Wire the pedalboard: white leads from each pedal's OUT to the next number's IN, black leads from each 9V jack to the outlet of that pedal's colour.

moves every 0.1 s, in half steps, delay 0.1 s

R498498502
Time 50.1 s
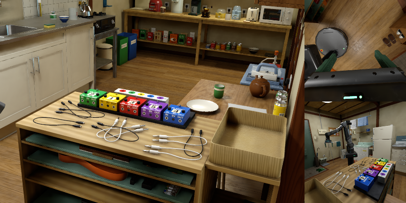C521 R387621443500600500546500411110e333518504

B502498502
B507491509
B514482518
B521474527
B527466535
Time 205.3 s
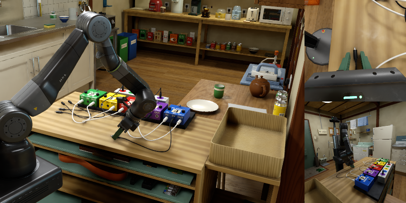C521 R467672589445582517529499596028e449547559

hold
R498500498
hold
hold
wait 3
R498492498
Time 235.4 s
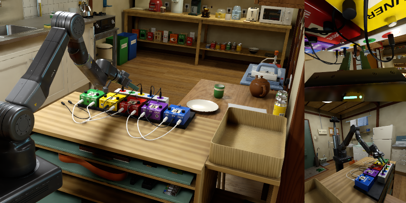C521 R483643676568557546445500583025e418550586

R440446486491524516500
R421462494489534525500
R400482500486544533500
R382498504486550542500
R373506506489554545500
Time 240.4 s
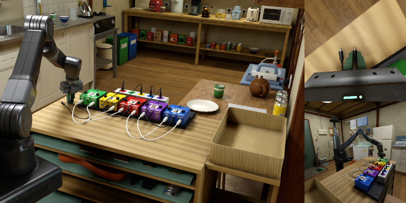C521 R395672683484597521579500562011e387558599

R511444485500518500500
R521426475500534500500
R534416465500548500500
R549424449500560500500
R559442437500568500500
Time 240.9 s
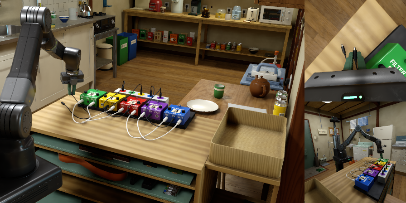C521 R399657679489597524591500542011e388547590

R565478429500572500500
R565510427500570500500
R557538439500562500500
R544552456500550500500
R528554476500534498500
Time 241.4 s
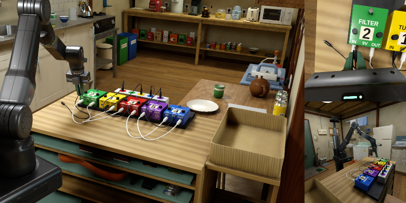C521 R416653662505596526598500481011e391537579

R516546491500520498500
R508528498
R502516502
hold
hold
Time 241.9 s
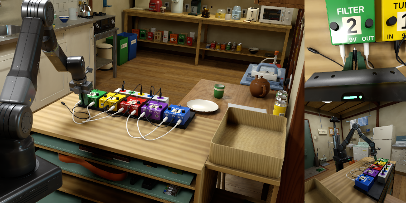C521 R420664659510596524593499464011e392541584

R502498498
hold
hold
R500498502
R502498508500502502500
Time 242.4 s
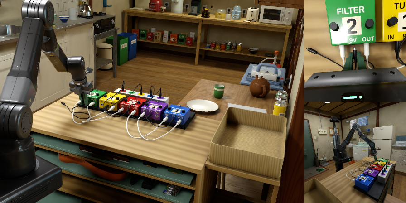C521 R420664660510596524593499464011e393541584

R504498511
R507498515500500500500
R507498515
R508496519
R510498520
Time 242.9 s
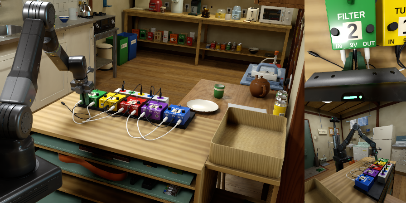C521 R421664662509597523593500464011e393543586

R510498520
R508498519
hold
hold
hold
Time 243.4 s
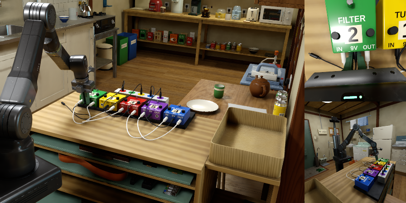C521 R421664664509597522593500464011e394544587

R503498505
R502498498506500499514
R501498496504500499500
R501498496
hold
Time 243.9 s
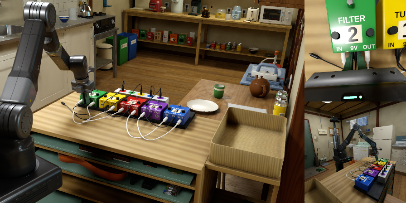C521 R421664664509597524593500464011e394543587

hold
hold
hold
R499492496
R497482496500498500500
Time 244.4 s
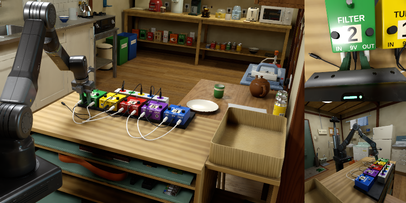C521 R421664664509597524593500464025e393543586

R491468498502490500500
R486456503506480499500
R473448510510466498500
R459446517512454498500
R443458522514444497500
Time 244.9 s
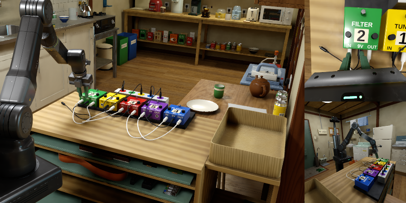C521 R417654665505595530598500482025e392538581

R432472528516438501503
R425488532517434503500
R423502532517434505500
R426520525515434505500
R435532522514436507500
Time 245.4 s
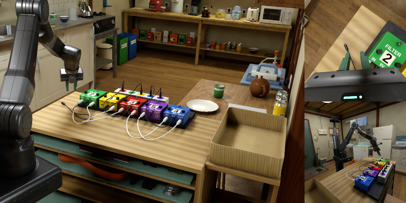C521 R398650673483590541592500539028e389537579

R452542514512446508500
R467546509510458508500
R480536502505472505500
R490522500503486504500
R497510496500494502500
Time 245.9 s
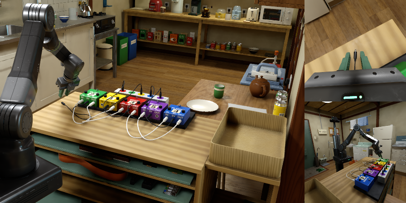C521 R387661677463585537570500571028e391545589

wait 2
R500498498
hold
R500504498
R502512498502500500500
R502522498
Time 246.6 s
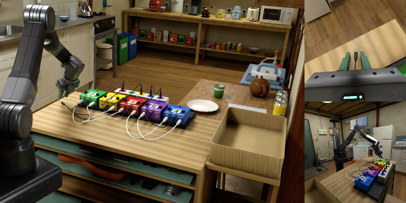C521 R387663677462585537569500572028e392547590

R500530498
R500532498
R500528498
R502520498
R502510498
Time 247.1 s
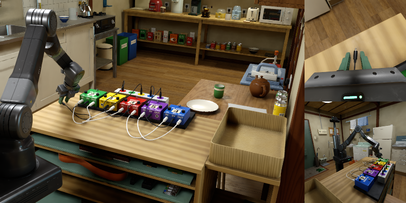C521 R387671677462585537569500572028e392551594

R500504498
R500500498
hold
R502498498500500500472
hold
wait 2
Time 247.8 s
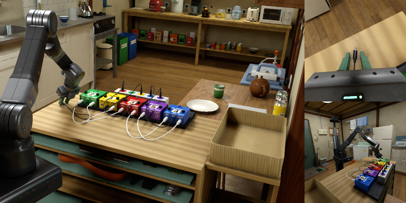C521 R387672677462585537569500572028e392552594

hold
hold
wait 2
R493492495
R484486493500498498500
R467474490497494496500
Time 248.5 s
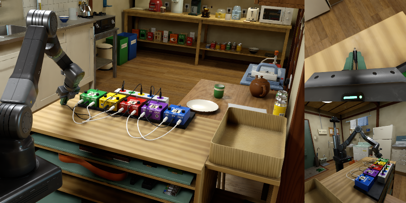C521 R387671677462585537569500572010e392552594

R451464488495488495500
R434456485494482493500
R423452483492476489500
R417448482491474487500
R419448482491472486500
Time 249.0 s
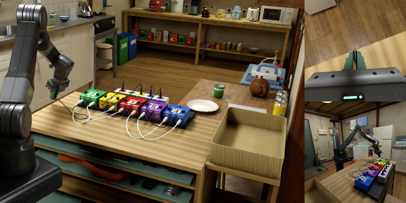C521 R372662674463589528559499581010e383546589

R433444483491472484500
R456440486490472482500
R498432492489470478500
R538426498490470473500
R572420504490470471500
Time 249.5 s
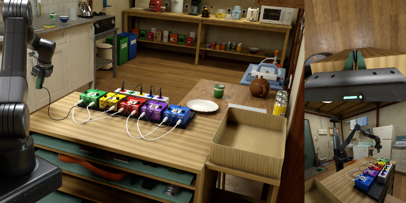C521 R359647670473596511536499593010e373542584

R591418504491470467500
R603430505493470465500
R610446508494470462500
R620468508498472462500
R628488508500472461500
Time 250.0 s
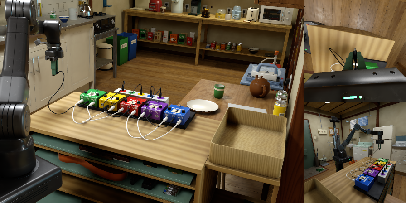C521 R383628672502600500508500600010e377541584

R634500507502472459500
R635506511504472458500
R635506511506472458500
R635506513508472460500
R633504513510472461500
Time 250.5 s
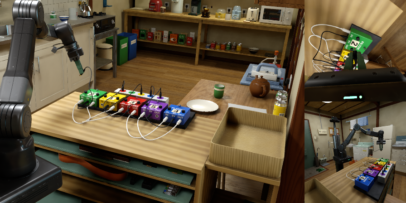C521 R418627676537593506483500599010e384542586

R633504513512472461500
R631504514514472460500
R630504514517472462500
R624506515517472466500
R616514517516474468500
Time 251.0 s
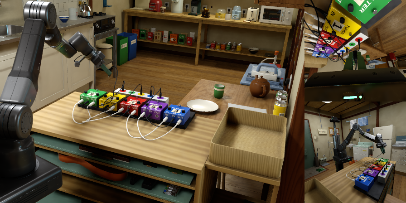C521 R453628680563573528459500591010e396543586

R597530517515478474500
R575548517512482481500
R550558514508488490500
R531562512505492495500
R516554507504496497500
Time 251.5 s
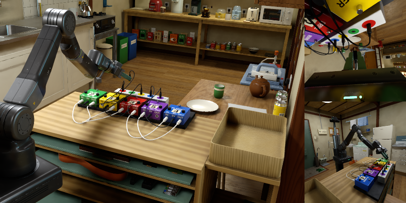C521 R476636685570554546445501583010e412550589

R506544501
R502530498
R500518498
R500506498
hold
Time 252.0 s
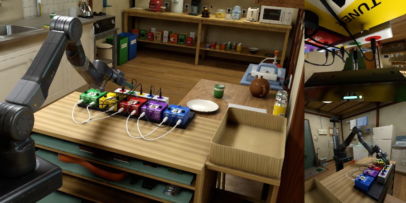C521 R479647687570553548443500582010e416557593

R500500498
hold
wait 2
R500502498
R500508498
R500514498
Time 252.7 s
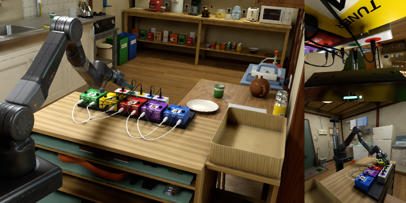C521 R479648687570553548443500582010e417557593

R500518498500498500500
R500518498
R501520496
R500522498500500502500
R500524498
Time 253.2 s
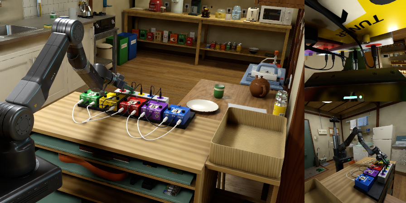C521 R479651687570551549442500582010e418559594

R500524498
hold
hold
R500506498
R500498498496500503515
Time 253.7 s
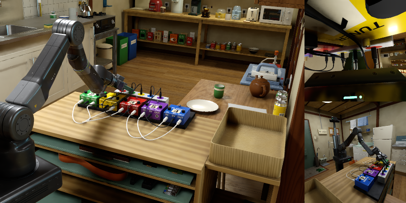C521 R479652687570551549443500582010e418560595

hold
R499496496
hold
hold
R495494495
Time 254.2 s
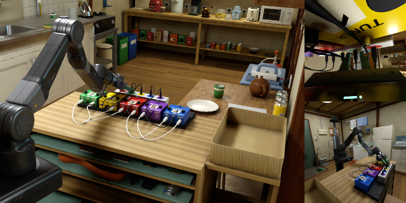C521 R479652687570553549443500582025e418559594

R490490492
R481482486
R471478479
R464472475
R461468471
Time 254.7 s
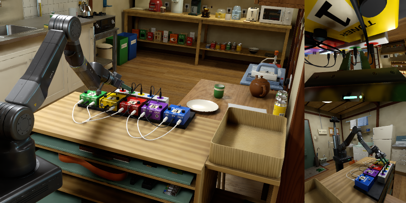C521 R474648683570553549443500582025e415555592

R461460469498500502500
R461450467497502505503
R456436466495504507500
R454428465494504509509
R445430460491506514500
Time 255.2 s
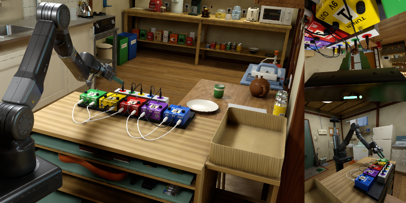C521 R463635675568557546444500583025e407543584

R433440454490510518514
R416454448488512521500
R402466442485514526511
R393472438483516528500
R389474437483518528511
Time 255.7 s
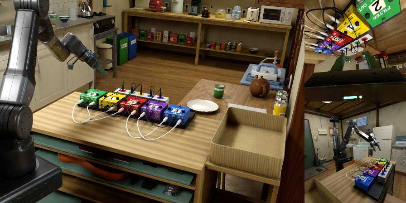C521 R442622662560573533452499588056e392530570

R387474437486518529500
R387474437486518531511
R387474437488518531500
R389474439488516531509
R397474444490516529500
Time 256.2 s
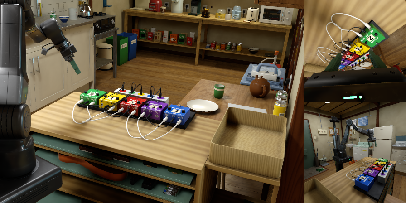C521 R412615646541590516466499594087e382523556

R408478449491514526503
R431484461494512520500
R458488476497508513500
R482494490497504507500
R495498497
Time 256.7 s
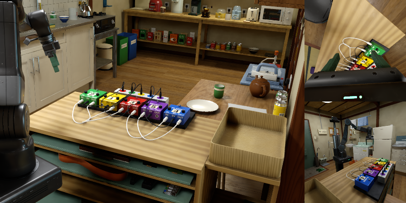C521 R393611636526596508475499597090e379519547

hold
hold
hold
hold
hold
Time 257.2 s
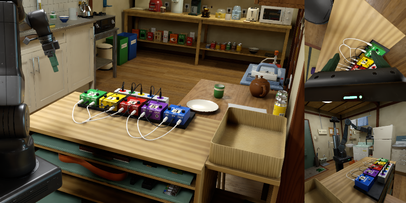C521 R393611636525597507476500597090e379519547

hold
hold
hold
hold
hold
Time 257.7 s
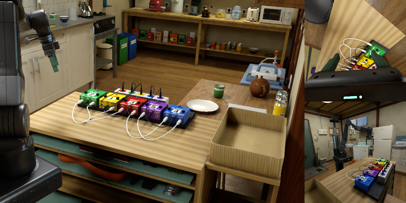C521 R393611636525597507476500597090e379519547

done
